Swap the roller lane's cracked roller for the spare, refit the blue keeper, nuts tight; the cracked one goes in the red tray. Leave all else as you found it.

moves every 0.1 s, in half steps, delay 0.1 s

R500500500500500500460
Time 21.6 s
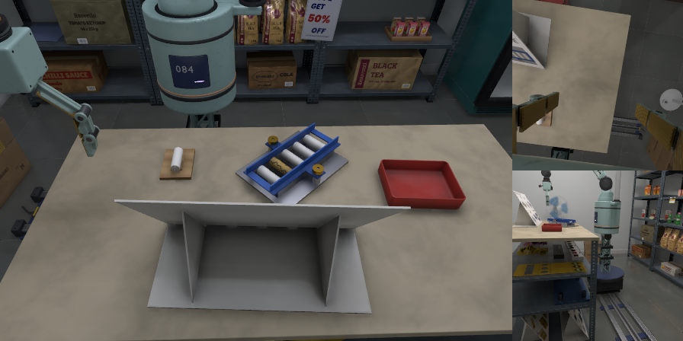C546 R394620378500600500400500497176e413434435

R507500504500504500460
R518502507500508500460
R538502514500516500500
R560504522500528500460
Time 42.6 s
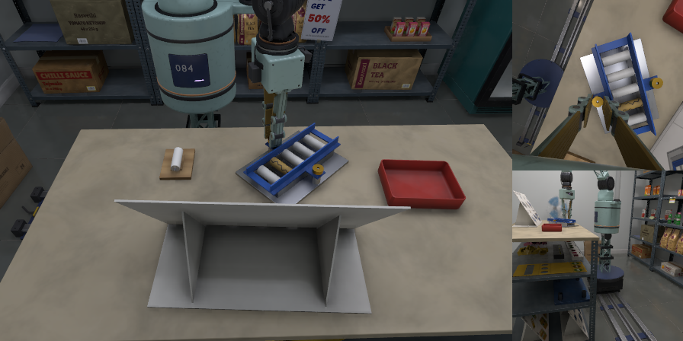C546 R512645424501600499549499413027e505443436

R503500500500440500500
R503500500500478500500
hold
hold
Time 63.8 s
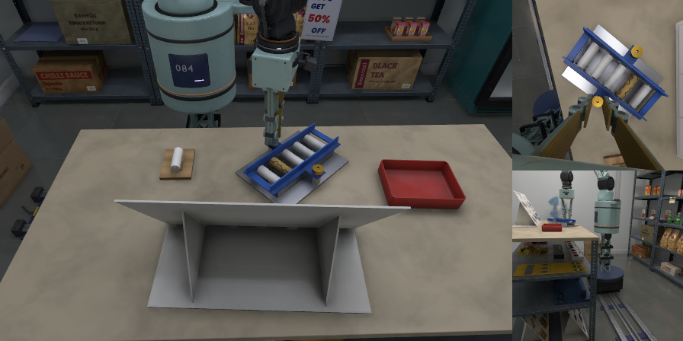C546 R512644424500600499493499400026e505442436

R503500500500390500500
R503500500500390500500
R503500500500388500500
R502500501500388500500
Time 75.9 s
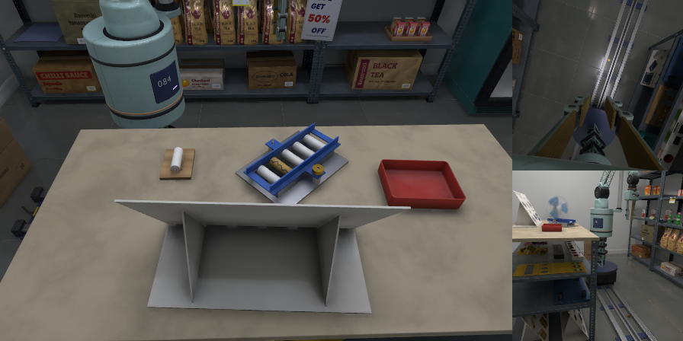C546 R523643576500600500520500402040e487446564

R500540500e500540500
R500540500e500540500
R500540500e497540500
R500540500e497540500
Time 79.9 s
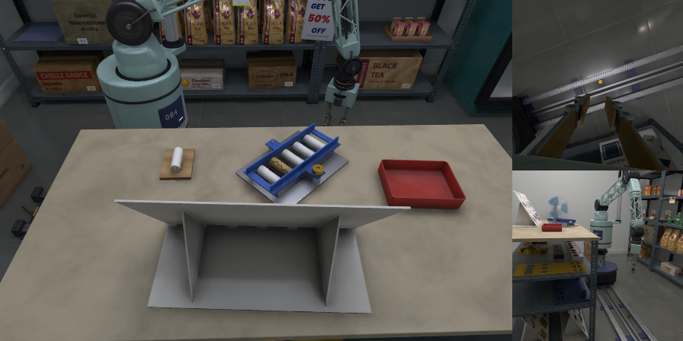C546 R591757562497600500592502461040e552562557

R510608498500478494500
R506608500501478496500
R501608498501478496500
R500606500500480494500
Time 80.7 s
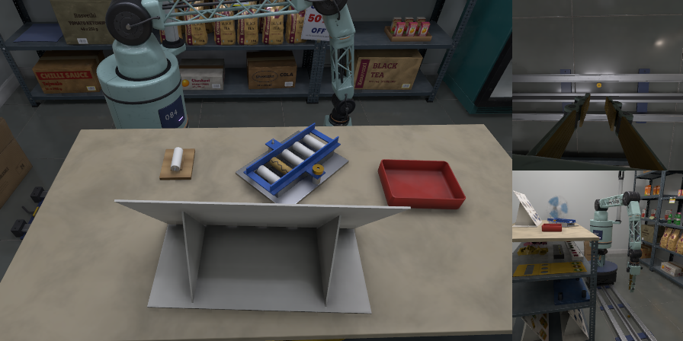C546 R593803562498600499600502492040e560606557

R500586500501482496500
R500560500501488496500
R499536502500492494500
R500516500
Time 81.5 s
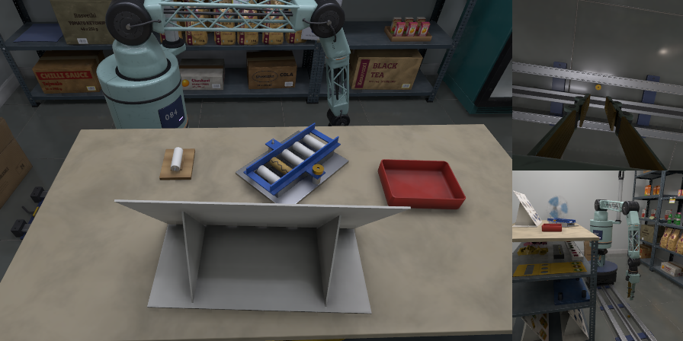C546 R593817562500600500600500503040e560619557

R500500500
R500502500
R500510500
R500526500
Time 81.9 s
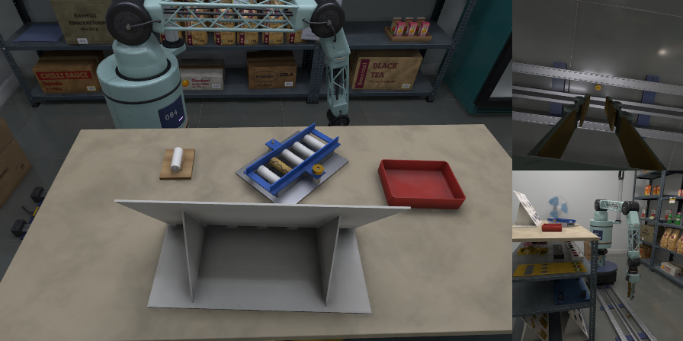C546 R593818562500600500600500503040e560620557

R500548500
R502566501
R502578501
R500584503
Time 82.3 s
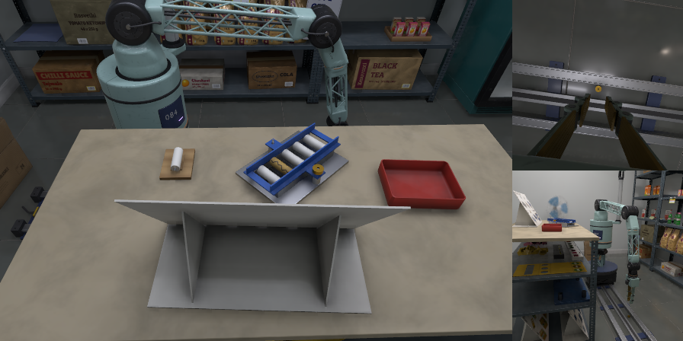C546 R593831562499600500600501503040e559634557

R499586502
R500584500
R502580501
R500574503
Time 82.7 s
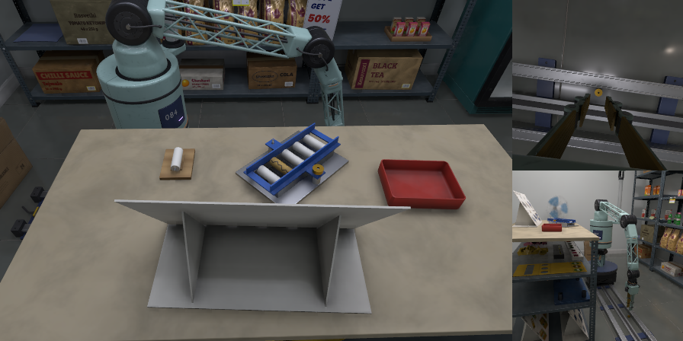C546 R593849562498600500600502503040e555653557

R500556503
R500534500
R503514500
hold
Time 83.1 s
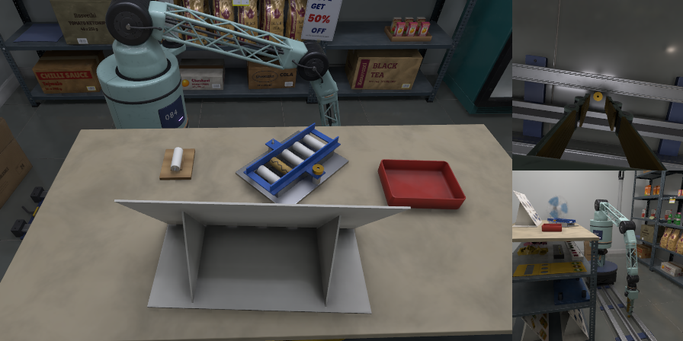C546 R593857562499600500600501503040e553662557

hold
hold
hold
hold
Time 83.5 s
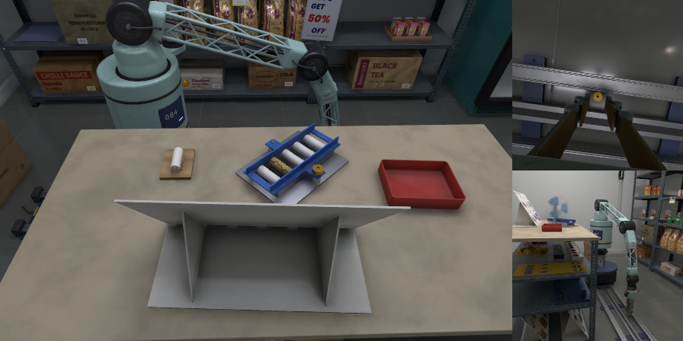C546 R593857562500600500600500503040e553662557

hold
R501500498
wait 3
R500504500
R497508500
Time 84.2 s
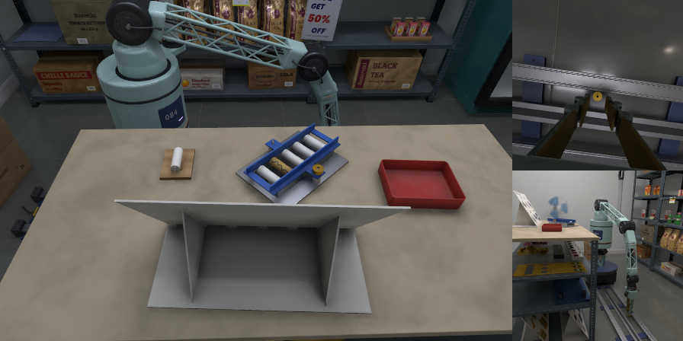C546 R593857562500600500600500503040e553662557

R497510500
R500510500
R500510500
R500510500
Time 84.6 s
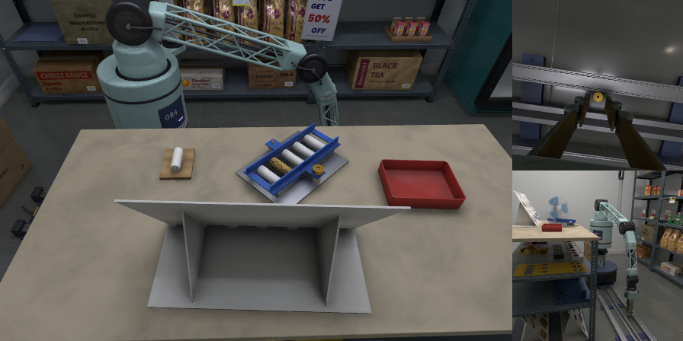C546 R593859562500600500600500503040e552665557

R503510500
R500510500
R498510499
R500510500
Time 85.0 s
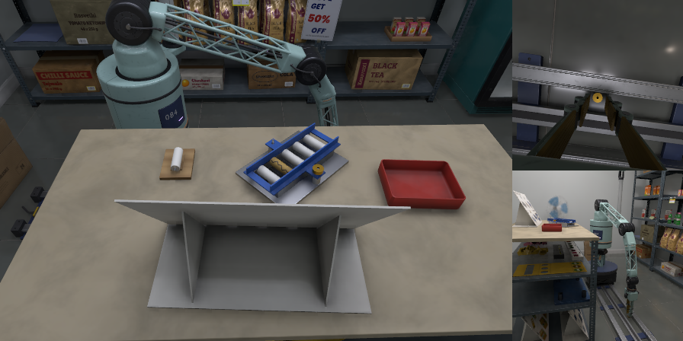C546 R593862562500600500600500503040e551667556

R500510500
R500510500
R500510500
R500512500
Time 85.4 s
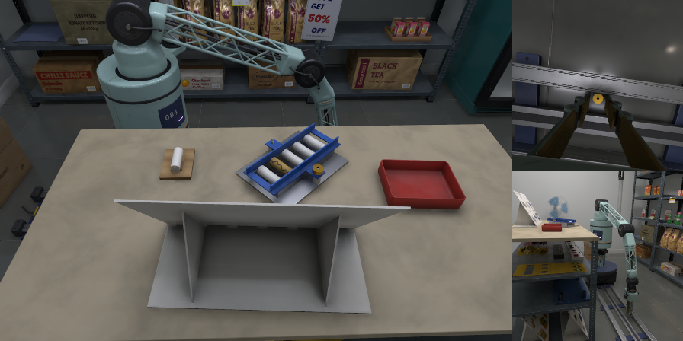C546 R593864562500600500600500503040e550670556

R500510500
R500510500
R500510500
R500512500
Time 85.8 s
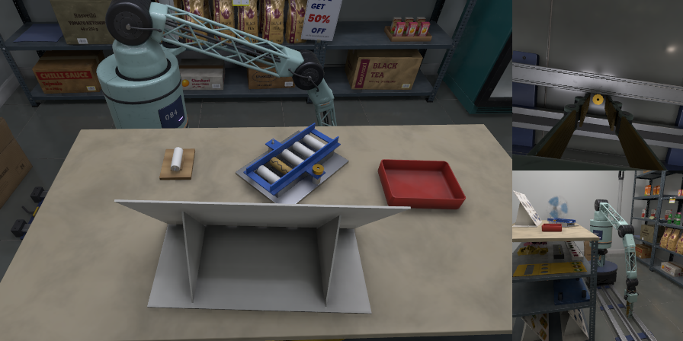C546 R593866562500600500600500503040e549672556

R500508500
R500504500
hold
hold
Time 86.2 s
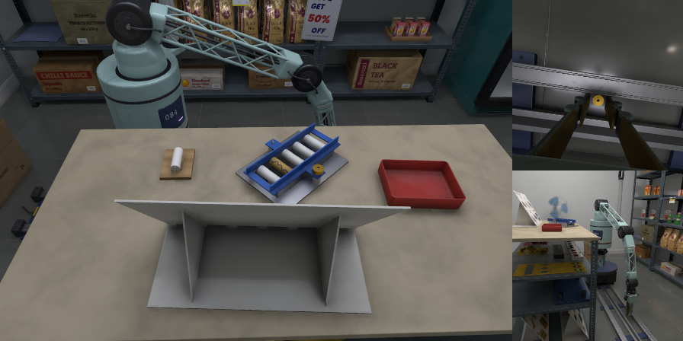C546 R593867562500600500600500503040e549674556

R502500501500500500478
hold
R500500500
hold
hold
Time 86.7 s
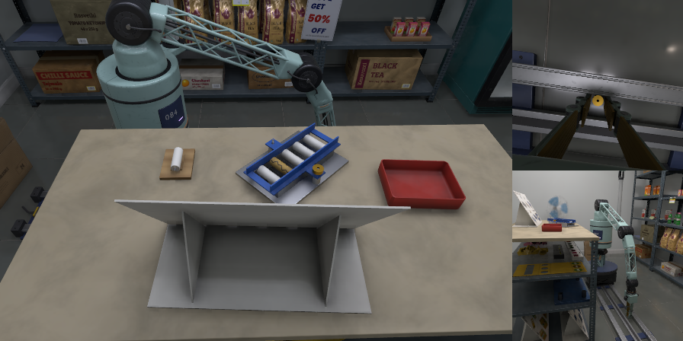C546 R593867562500600500600500503027e549674556

hold
hold
hold
R500488500
R500474500
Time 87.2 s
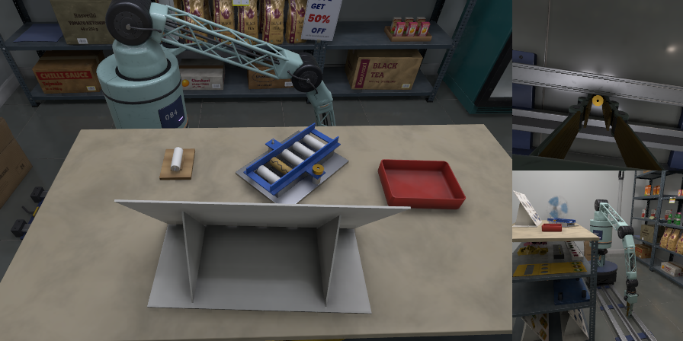C546 R593867562500600500600500503026e549673556

R500460500
R497454500
R500444500500502503500
R501440498499506504500
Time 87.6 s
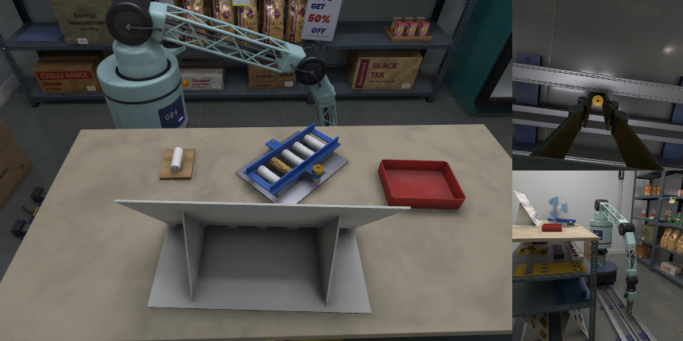C546 R593859562501600500600499503026e553661557

R503424497499510504500
R501408496500512503500
R501396496500514503500
R500396494500516506500
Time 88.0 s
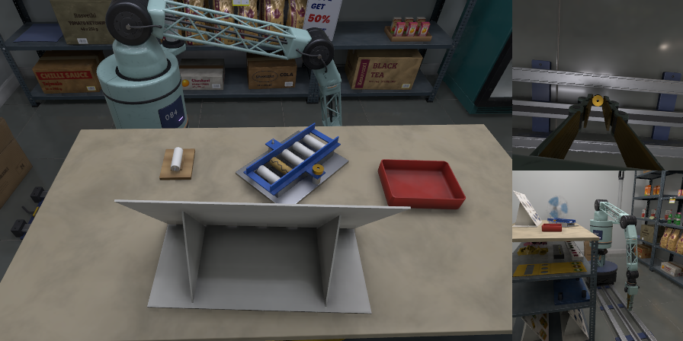C546 R593841562503600500600497495026e558640557

R500396494499518507500
R500398494499516507500
R501404496499514504500
R501416496499514504500
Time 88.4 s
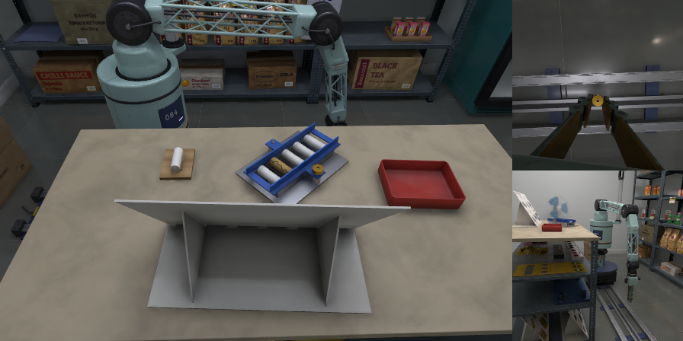C546 R593819561502600500599498483026e560618556

R500440497499510504500
R500464497499506504500
R501484498
R500496500
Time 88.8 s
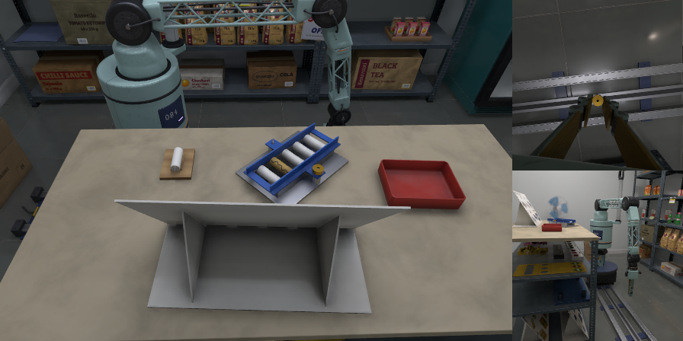C546 R593807560500600500597499477026e560609556

R500500500
hold
R500498500
R498488496500504500500
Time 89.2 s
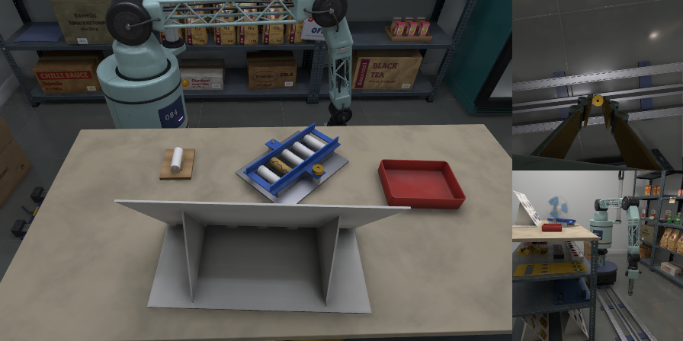C546 R593807560500600500597500477026e560609556

R496472492500508500500
R494444485502514501500
R491420477502520501500
R490394468500528503500
